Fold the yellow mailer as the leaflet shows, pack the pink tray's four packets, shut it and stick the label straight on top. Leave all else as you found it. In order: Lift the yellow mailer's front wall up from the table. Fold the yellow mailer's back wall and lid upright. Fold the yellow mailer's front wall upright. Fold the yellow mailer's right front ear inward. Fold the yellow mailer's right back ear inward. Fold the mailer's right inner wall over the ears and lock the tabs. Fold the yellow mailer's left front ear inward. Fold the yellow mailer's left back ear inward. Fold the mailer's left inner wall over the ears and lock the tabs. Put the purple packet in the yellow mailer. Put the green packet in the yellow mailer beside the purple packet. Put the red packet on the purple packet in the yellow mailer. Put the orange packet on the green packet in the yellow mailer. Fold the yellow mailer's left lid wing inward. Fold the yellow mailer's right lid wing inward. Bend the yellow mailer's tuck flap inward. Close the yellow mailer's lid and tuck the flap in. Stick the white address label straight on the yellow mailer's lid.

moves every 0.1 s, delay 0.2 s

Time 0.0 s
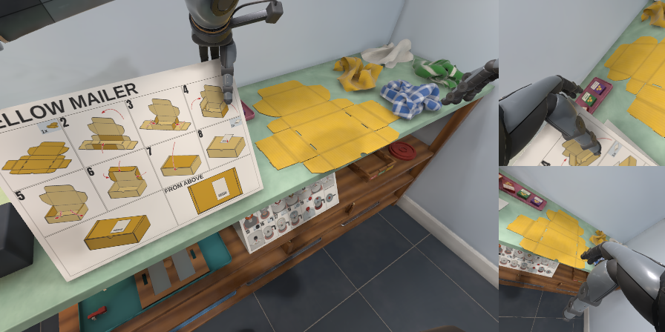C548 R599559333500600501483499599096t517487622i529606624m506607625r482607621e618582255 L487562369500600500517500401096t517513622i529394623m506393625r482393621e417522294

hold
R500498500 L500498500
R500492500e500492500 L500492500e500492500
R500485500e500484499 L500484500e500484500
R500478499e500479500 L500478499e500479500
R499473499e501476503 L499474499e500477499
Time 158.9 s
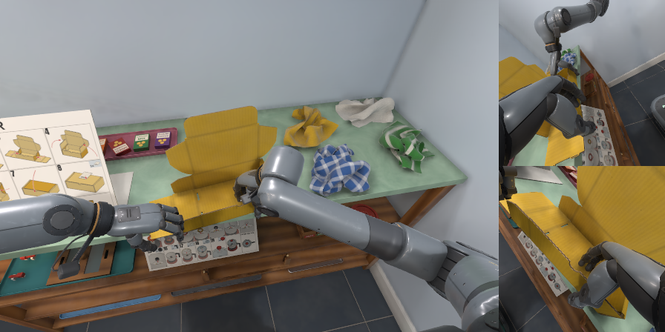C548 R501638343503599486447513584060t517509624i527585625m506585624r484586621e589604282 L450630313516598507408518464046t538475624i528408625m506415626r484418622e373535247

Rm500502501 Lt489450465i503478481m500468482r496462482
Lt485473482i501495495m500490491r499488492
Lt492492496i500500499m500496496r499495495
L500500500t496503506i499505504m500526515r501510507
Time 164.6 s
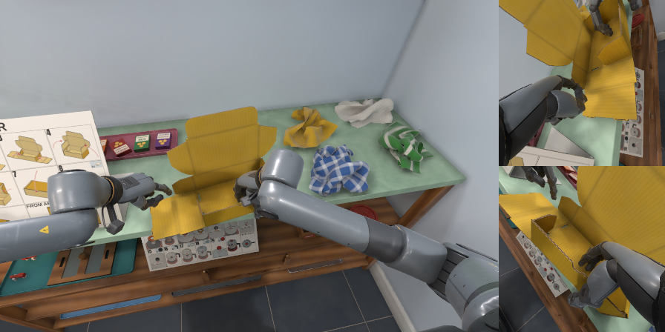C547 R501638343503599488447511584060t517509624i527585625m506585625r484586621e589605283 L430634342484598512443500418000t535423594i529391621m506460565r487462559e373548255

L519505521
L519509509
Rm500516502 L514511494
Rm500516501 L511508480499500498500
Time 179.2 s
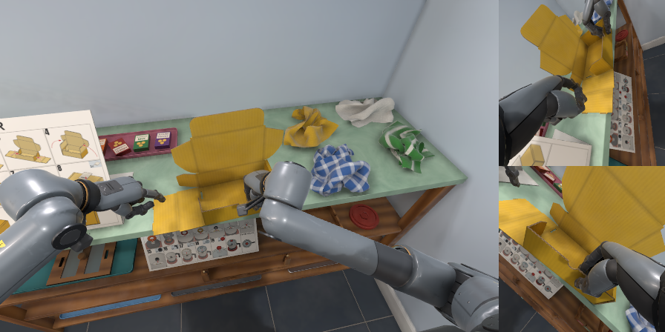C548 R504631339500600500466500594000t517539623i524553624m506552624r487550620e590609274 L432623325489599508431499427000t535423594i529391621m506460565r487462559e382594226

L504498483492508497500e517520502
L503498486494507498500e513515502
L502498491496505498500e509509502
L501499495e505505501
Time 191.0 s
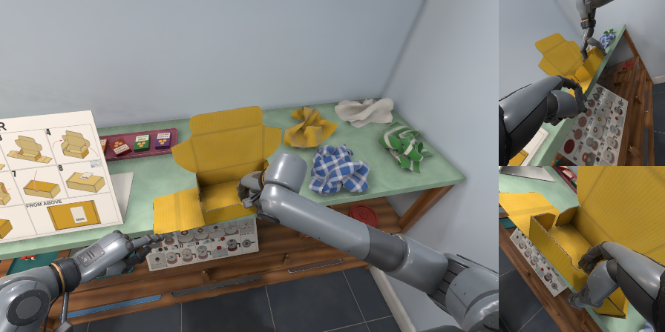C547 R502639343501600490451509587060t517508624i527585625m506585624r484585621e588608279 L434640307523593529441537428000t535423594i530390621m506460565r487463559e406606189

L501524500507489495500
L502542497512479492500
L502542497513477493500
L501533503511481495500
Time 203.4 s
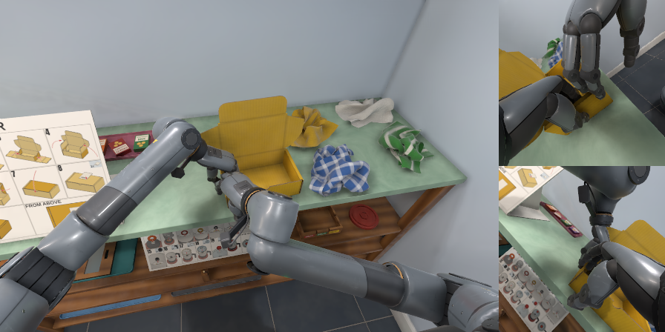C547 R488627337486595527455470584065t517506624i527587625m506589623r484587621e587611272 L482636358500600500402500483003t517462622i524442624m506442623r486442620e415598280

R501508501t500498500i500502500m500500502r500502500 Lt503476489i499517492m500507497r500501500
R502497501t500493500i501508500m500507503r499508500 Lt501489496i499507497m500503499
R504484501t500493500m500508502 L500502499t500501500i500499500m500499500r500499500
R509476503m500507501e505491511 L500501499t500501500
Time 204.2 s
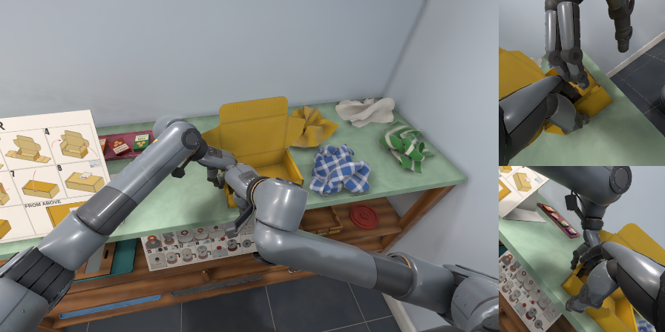C548 R494618338488597523455474586080t516499624i528595625m506596625r483595621e592607275 L482636357499600500401499483008t517464622i525440624m506440623r486441620e415597279

R549485525494502497500 L500467500t500514501i501488500m500488501r499489501
R546479522495502497500 L499460498500497500500m500492501r499491501
R541472520 L498459496500493499500i500497500
R536463519500500499500 L495460491500485499500
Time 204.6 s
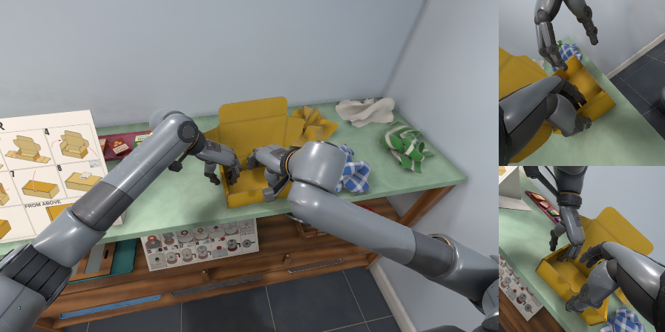C548 R514612348492599515457483589080t516499624i528595625m506595625r483595621e603597273 L482626357499600500402499482031t517476623i526428625m506429624r485430621e413594281

R533457517501498500500 L493461488500479499500
R532453517502498500500 L493463487500476498500
R533452519 L493464488501475498500
R534451522501501500500 L492465489499475500500
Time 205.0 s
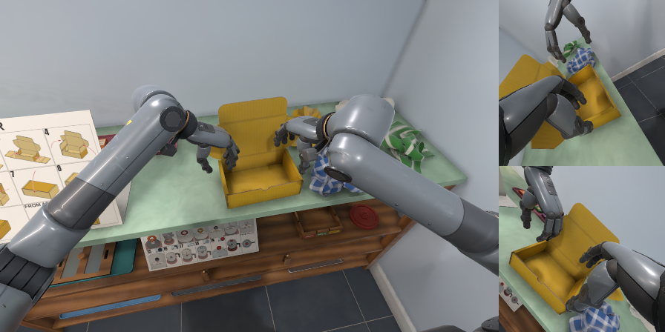C548 R530595355492599514455484588080t516499624i528595625m506595625r483595621e610587274 L480609353501600501409501459036t517480623i526427625m506427625r485427621e408594278

R534451524500502500500 L492466490497475502500
R535450526500503500500 L492466492495476504500
R535450526500503500500 L492466493493476506500
R524465518501503500500 L491465493492477507500
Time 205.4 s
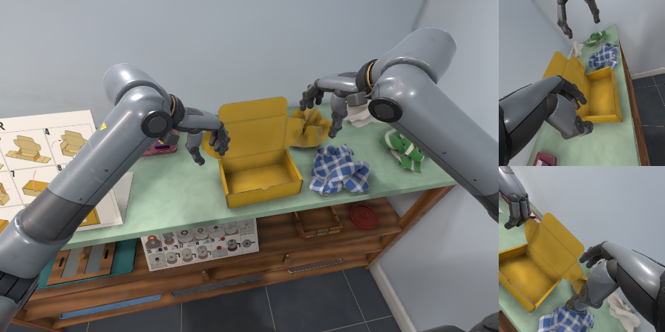C548 R543577363492598516456483588080t516499624i528595625m506595625r483595621e612580278 L477595349501600500427501432036t517480623i526427625m506427625r485427621e405593277

R510485508 L491466493492477507500e500466521
L491468494492477507500e493456519
L490468495492477507500e492450517
L490468495492477507500e496450515
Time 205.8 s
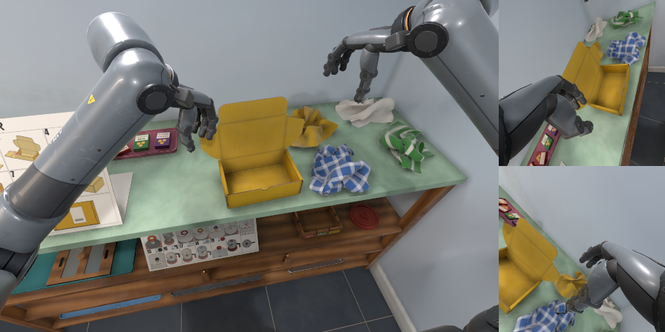C548 R553562370492598516459482590080t516499624i528595625m506595625r483595621e611573283 L472581346493599489456487411036t517480623i526427625m506427625r485427621e406582285

L490468494492477507500e499450512
L491468495492477507500e497441507
Re500500500 L490469495492477507500e495432500
L491475495494482505500e495444495
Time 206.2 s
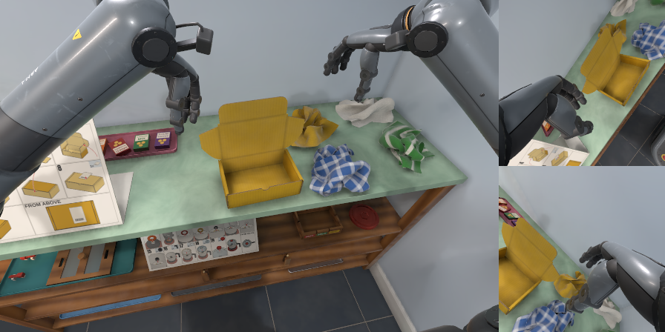C548 R553562370493598516460482590080t516499624i528595625m506595625r483595621e612573282 L467565343489596473495472404036t517480623i526427625m506427625r485427621e403555292

L494484497497489503500e500464496
L498493499498495501500e501483498
hold
L500499500500500500500
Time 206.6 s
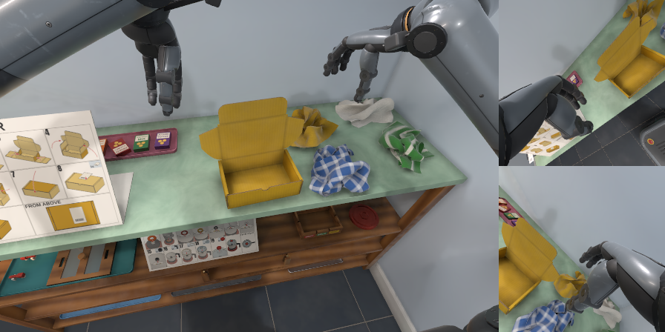C548 R553562370493598517460482590080t516499624i528595625m506595625r483595621e612573283 L464556341490593463519466408036t517480623i526427625m506427625r485427621e403537290

hold
hold
L500500500
B500500501
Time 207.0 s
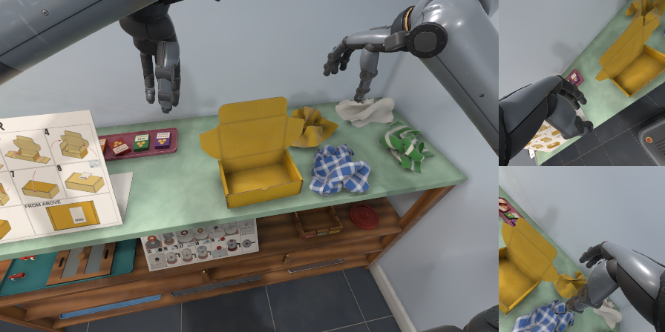C548 R553562370493598517460482590080t516499624i528595625m506595625r483595621e612573283 L464556341490592463520465408036t517480623i526427625m506427625r485427621e403537290

B498500506
B496500515
R500499499 B493500526
L498500498 B491500535
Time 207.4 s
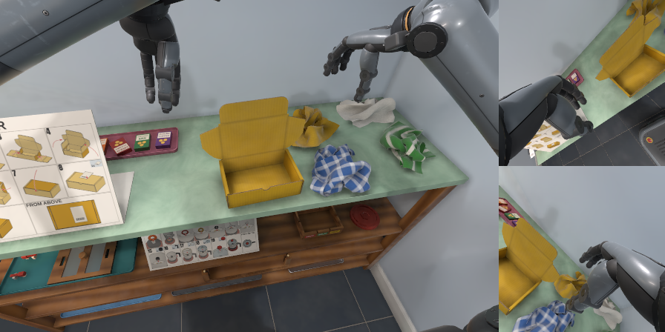C548 R553562370492598516460482590080t516499624i528595625m506595625r483595621e612573282 L464556341490592463519465408036t517480623i526427625m506427625r485427621e403537290

R498499499 B488500543
B487499551
R499500500 L499499499 B485499558
B483499564
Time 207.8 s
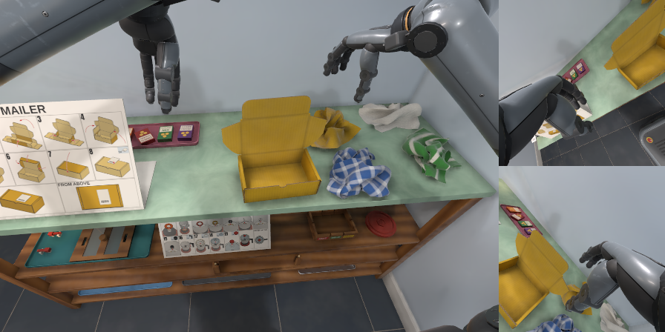C548 R553562370493598516460482590080t516499624i528595625m506595625r483595621e613573281 L464556341490592463519465408036t517480623i526427625m506427625r485427621e404537292

B481499569
R499499499500499500500 B479499575
B478498579
B478498582
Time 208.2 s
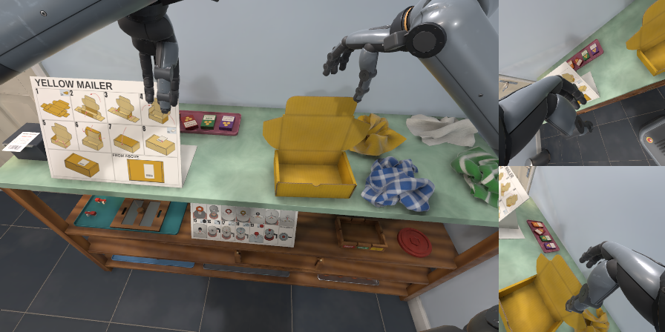C548 R553562370492598516459482590080t516499624i528595625m506595625r483595621e613573281 L464556341490592463519465408036t517480623i526427625m506427625r485427621e404537293

B478498584
B477498584
L500500499 B477498584
B477498583
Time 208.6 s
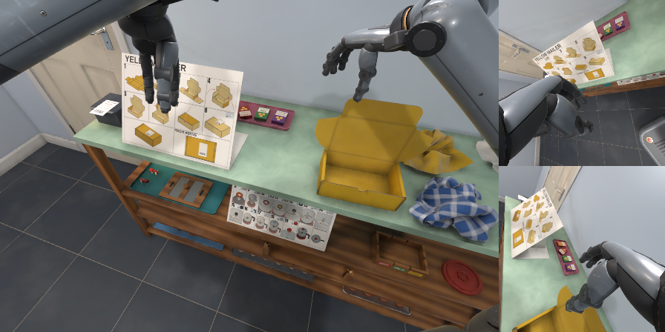C548 R552562370492598516459482589080t516499624i528595625m506595625r483595621e612573283 L464556341490592463519465408036t517480623i526427625m506427625r485427621e402537290

B478498581
B479498578
B480498574
L501500501 B481498568
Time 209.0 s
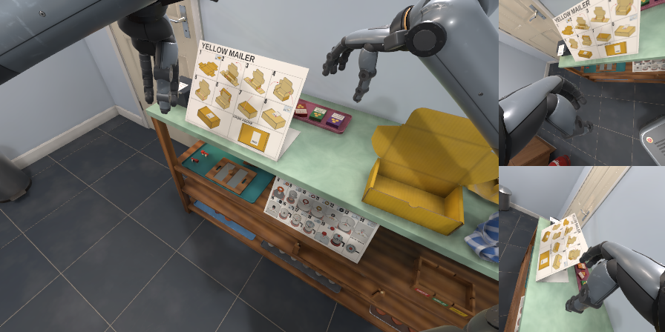C548 R552562371492598516459482589080t516499624i528595625m506595625r483595621e612573283 L464556341490592463519465408036t517480623i526427625m506427625r485427621e402537290

B482498562
B484499555
R501500499 B486499549
B489499542
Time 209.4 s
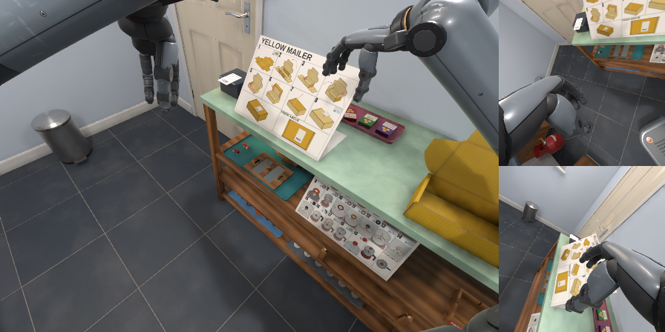C548 R552562371493598516459482589080t516499624i528595625m506595625r483595621e613573282 L464556341490592463519465408036t517480623i526427625m506427625r485427621e404537293

R501500500 L501500501 B491499534
R501500501 L501500501 B493499524
B495499516
R503500500500501500500 L502500500 B498499508
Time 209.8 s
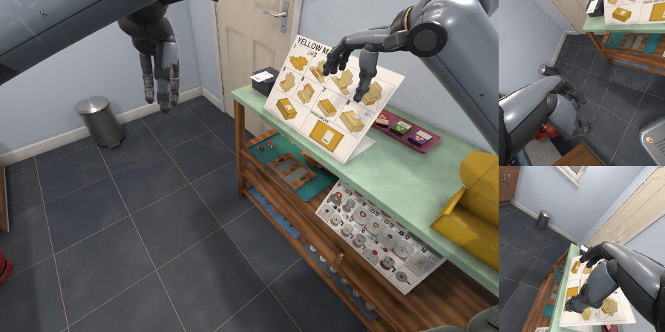C548 R553562370493598516459482589080t516499624i528595625m506595625r483595621e612573282 L464556341490592463519465408036t517480623i526427625m506427625r485427621e403537291

R502500500 B503499503
B511499502
B520499506
R499502503 B529500510
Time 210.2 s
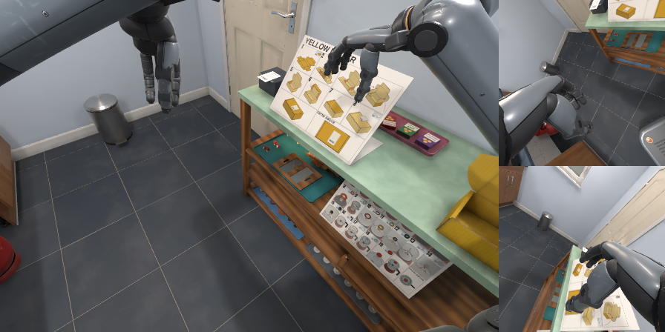C547 R553562371493598517460482590080t516499624i528595625m506595625r483595621e611573284 L464555341490593463519466408036t517480623i526427625m506427625r485427621e402538291

B537500515
B545500517
B551501517
B556501518
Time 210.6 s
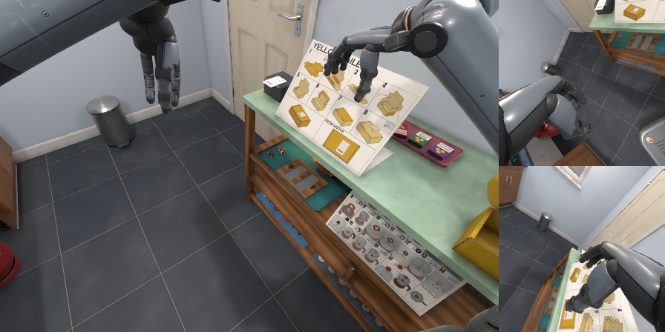C547 R553562370493598517460482590080t516499624i528595625m506595625r483595621e612573280 L464556341490592463519466408036t517480623i526427625m506427625r485427621e403537288

B561501519
B565501518
B568502520
R499500501 B569502520
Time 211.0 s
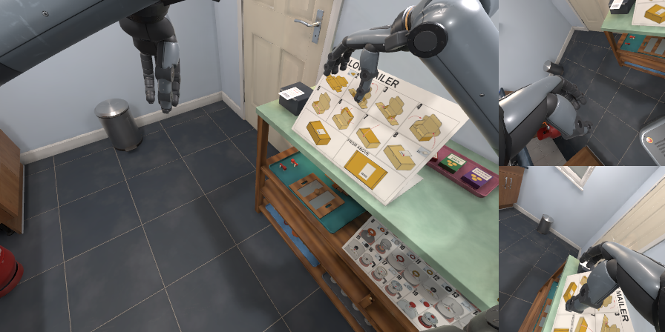C547 R553562370493598516460482590080t516499624i528595625m506595625r483595621e612573279 L464556341490592463519466408036t517480623i526427625m506427625r485427621e403537288

B569502519
B566502516
B564502515
B559502514
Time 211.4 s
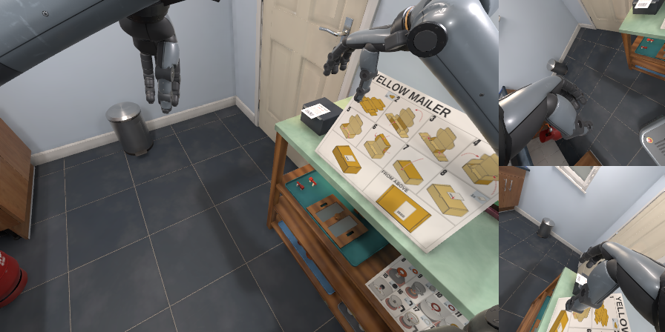C548 R553562370493598516459482590080t516499624i528595625m506595625r483595621e613572278 L464556341490592463519465408036t517480623i526427625m506427625r485427621e404537287

B555502512
B549501510
B542501507
L501499498 B534501506
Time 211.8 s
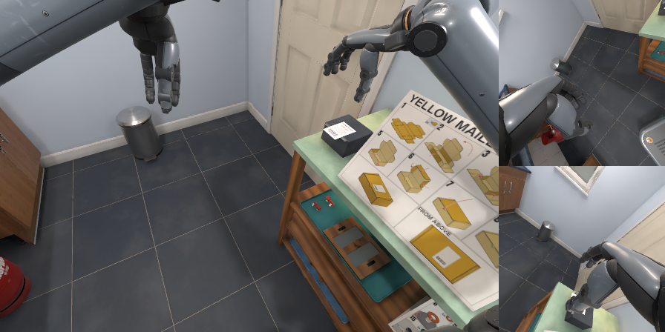C548 R553562370493598516459482590080t516499624i528595625m506595625r483595621e612572282 L464556341490592463519465408036t517480623i526427625m506427625r485427621e403537290

B526501506
B517501502
hold
B502501496
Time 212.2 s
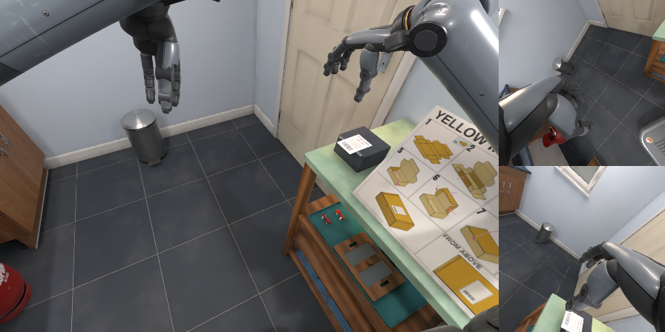C548 R553562370493598516459482590080t516499624i528595625m506595625r483595621e612572281 L464556341490592463519465408036t517480623i526427625m506427625r485427621e403537289

B502501491
B504501483
B506501474
R501502502 B508500467
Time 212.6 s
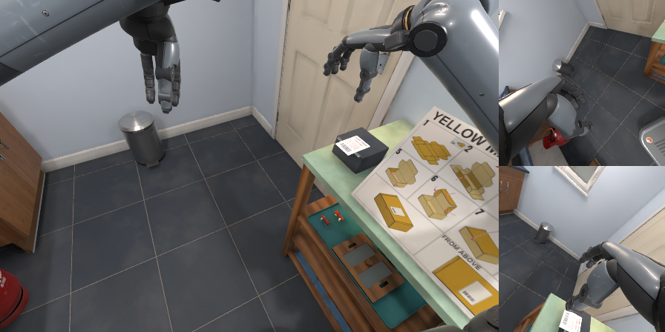C547 R553562370493598517460482590080t516499624i528595625m506595625r483595621e611573284 L464556341490593463519466408036t517480623i526427625m506427625r485427621e402537290

R502501500 L502500501 B510500459
B512500452
R501499499 B514500445
B515500439
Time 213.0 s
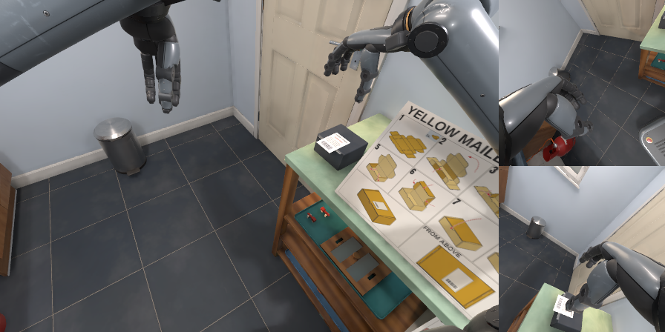C548 R553562370493598516460482590080t516499624i528595625m506595625r483595621e611573284 L465556341490592463519465408036t517480623i526427625m506427625r485427621e402537288

B516500433
R501500500 B518499426
B519499421
L502500500 B520499417
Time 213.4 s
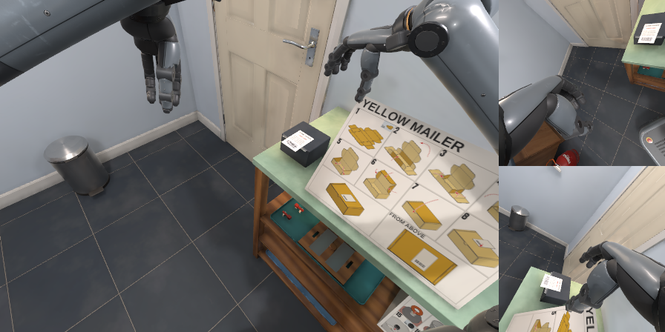C548 R553562370493598516459482590080t516499624i528595625m506595625r483595621e611573284 L465556341490592463519465408036t517480623i526427625m506427625r485427621e401537287

B520499416
B521498412
R500499499 B522498410
R501500499 B522498409
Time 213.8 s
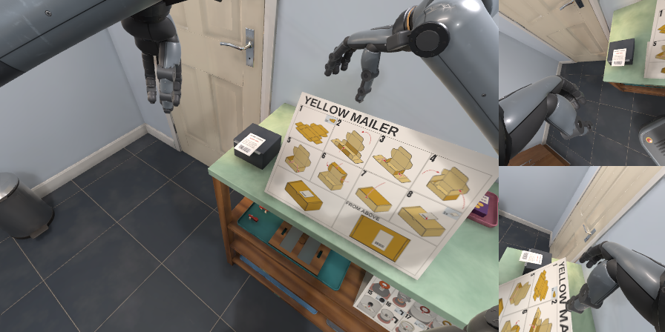C548 R553562370493598516460482590080t516499624i528595625m506595625r483595621e610573285 L465556341490592463519465408036t517480623i526427625m506427625r485427621e401537286

B522498411
B522498411
B522498413
R500499499 B521498414
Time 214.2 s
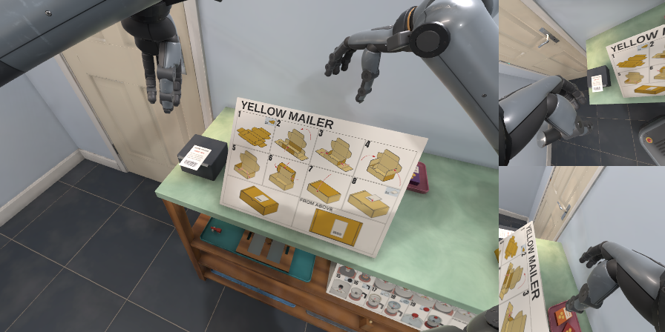C548 R554562370493598516460482590080t516499624i528595625m506595625r483595621e612573282 L465556341490592463519465408036t517480623i526427625m506427625r485427621e403537290

B520498418
B519498422
B518498427
B517498433
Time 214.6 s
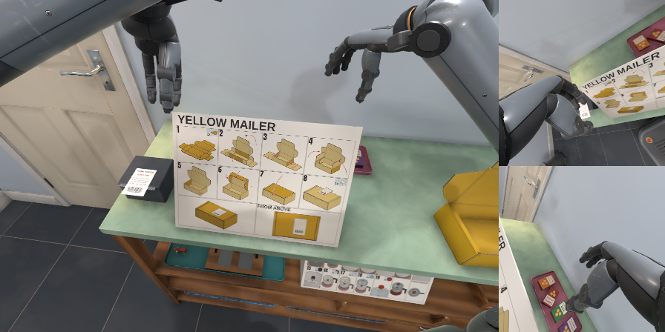C548 R554562370493598516459482590080t516499624i528595625m506595625r483595621e612573282 L465556341490592463519465408036t517480623i526427625m506427625r485427621e403537290

R499500500 B516498439
B514499446
B512499453
R499499499 L499499499 B511499460
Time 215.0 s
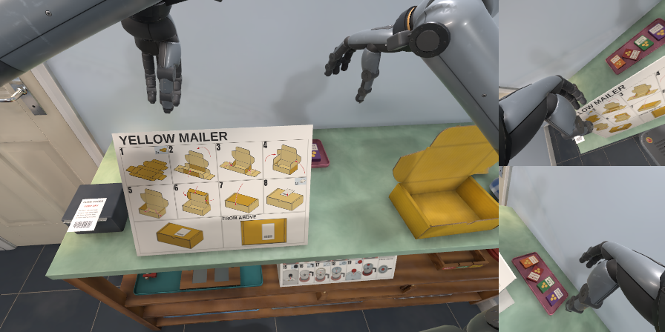C548 R553562370493598516459482590080t516499624i528595625m506595625r483595621e611573284 L465556341490592463519465408036t517480623i526427625m506427625r485427621e402537287

B509499466
B507499473
L499500499 B505499482
R499499499 B503499489
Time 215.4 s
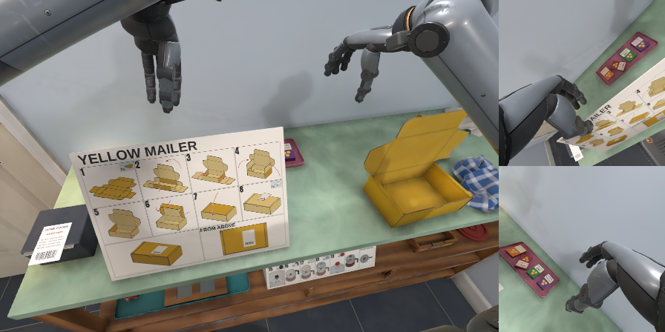C548 R553562370493598516460482590080t516499624i528595625m506595625r483595621e612573282 L465556341490592463519465408036t517480623i526427625m506427625r485427621e403537290

R498499500 L498500499
hold
hold
hold
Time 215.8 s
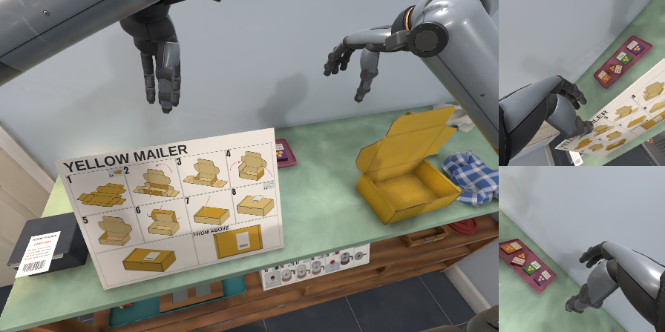C548 R553562370493598516459482590080t516499624i528595625m506595625r483595621e612573283 L464556341490592463519465408036t517480623i526427625m506427625r485427621e403537290

hold
L498520498e491498493 B500500500
L496540496500499500500e484492486
L496543495e484490485
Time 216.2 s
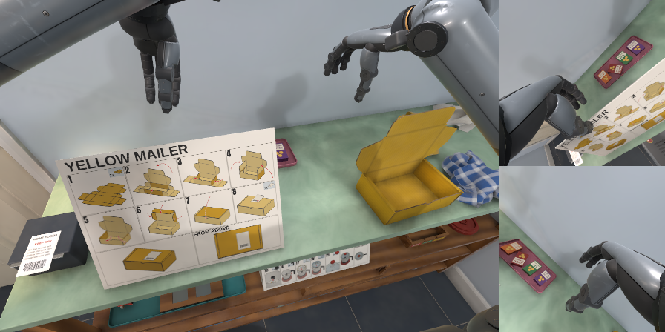C548 R553562370493598516460482590080t516499624i528595625m506595625r483595621e611573283 L464556341490592463519466408036t517480623i526427625m506427625r485427621e402537290

L498534495501499500500e490497491
L500520496e495501496
hold
hold
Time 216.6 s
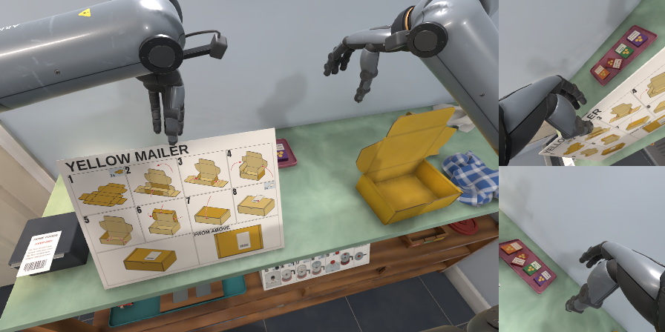C548 R553562370493598516460482590080t516499624i528595625m506595625r483595621e612573283 L463573339490593463521466408036t517480623i526427625m506427625r485427621e397535285

hold
hold
L500500500
L500504500t500495500i500504500m500505500r500505500
L501511498
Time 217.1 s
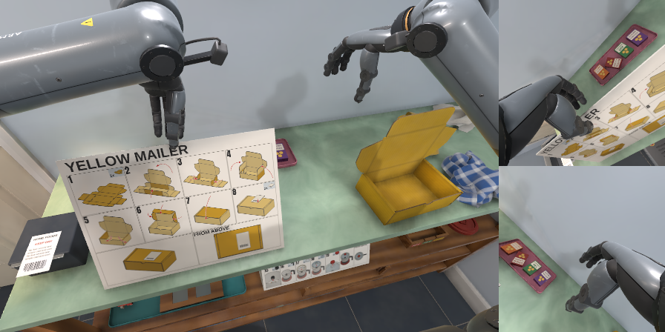C548 R553562370493598516460482590080t516499624i528595625m506595625r483595621e612573283 L463574339490593464521466408036t517480623i526427625m506427625r485427621e396535285

L501516496i500504500m500505500r500505500
L501518496t499496500i500504500m500505500r500506500
L500513497i500504500m500505500r500505500
L500506498t500496500i500504500m500505500r501506500
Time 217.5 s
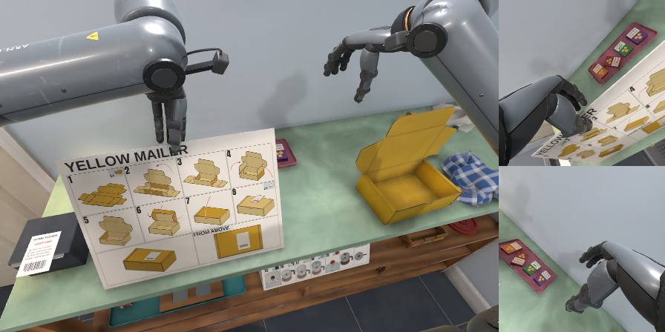C548 R553562370493598516460482590080t516499624i528595625m506595625r483595621e612573283 L464578338490593464521466408027t517475623i526431625m506432625r485431621e396537285

Lt500496500i500505500m500505500r501506500
Lt500496500i500504500m500505500r501506500
Lt500496500i500505500m500505500r501506500
L500500500t500496500i500505500m500505500r501506500
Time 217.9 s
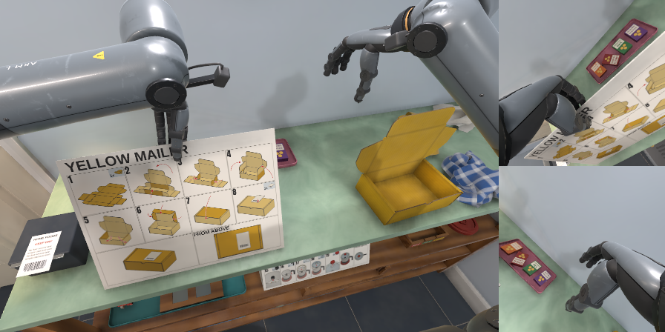C548 R553562370493598516460482590080t516499624i528595625m506595625r483595621e612573283 L464581337490593464521466408018t517471623i525436625m506438625r486439621e395539285

Lt500496500i500505500m500506500r501506500
Lt500496500i500505500m500506500
Lt500496500i500505500r500501499
Lt500501500i500505500r500501499
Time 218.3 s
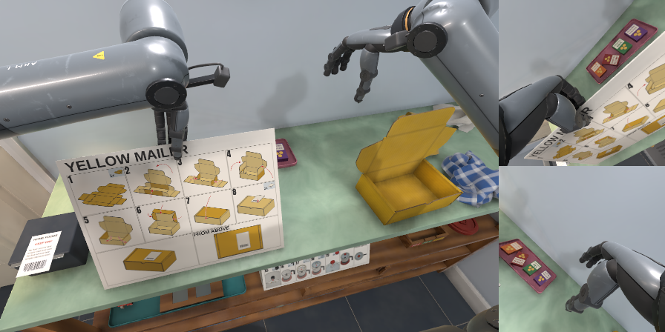C548 R553562370493598516460482590080t516499624i528595625m506595625r483595621e612573283 L464581337490593464521466408007t517466624i524442625m506445625r487446622e395539285

L500497500t501493498i500503499m500503499r500503499
L500492501t502480492i499509495m500506496r500504498
L500485503t504468485i499515492m500510494r500505498
L499480504t505467483i499516491m500511493r500506497
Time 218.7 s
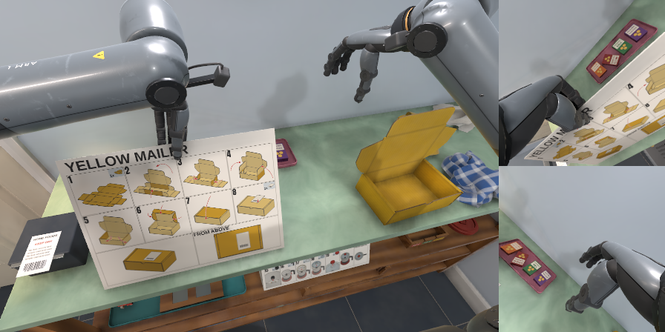C548 R553562370493598516460482590080t516499624i528595625m506595625r483595621e612573283 L464581337490593464521466408001t517465624i524447625m506448625r487447621e395539285

L499477504m500511494
L499475504t505469484i499517491m500511494e505484500
L499480504r500502499e504484499
Le502491499
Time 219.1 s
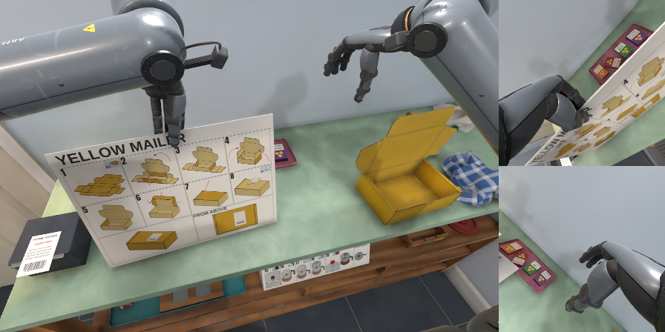C548 R553562370493598516460482590080t516499624i528595625m506595625r483595621e612573283 L463574339490593464521466408000t517461622i524448623m506448624r487449620e396536285

hold
hold
hold
L499482503e504490500
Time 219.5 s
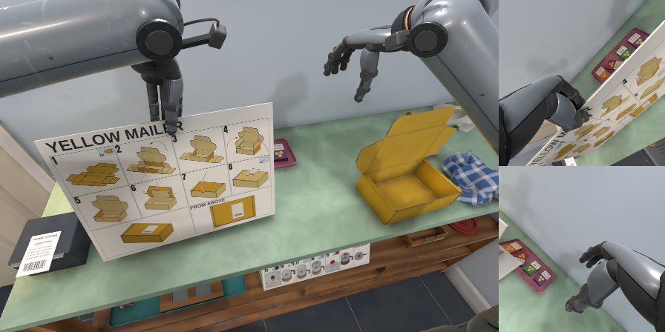C548 R553562370493598516460482590080t516499624i528595625m506595625r483595621e612573283 L463569340490593464521466408000t517461622i524448623m506449624r487450620e397531285

L498464506e508476498
L499455508e511470497
L499457507e512469495
L496458507e511471494
